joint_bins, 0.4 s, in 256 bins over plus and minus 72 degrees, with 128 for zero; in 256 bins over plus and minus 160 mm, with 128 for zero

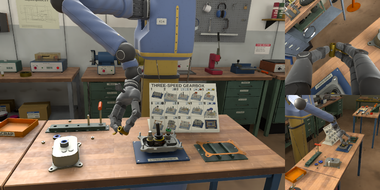R joints 93 42 -124 104 -36 -51 -88, 918 -293 180, 75 -15 -65, -51 -76 -41, 15, tips 0 -19 176, 15 19 178, -15 18 177. Torso joints 919. Base. Camera 1659 -273 552, -95 6 -31, 6 100 2

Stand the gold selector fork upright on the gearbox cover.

115 132 134 128 118 92 127 1 128 128 128 128 128 128 128 128 128 128 128 128 128
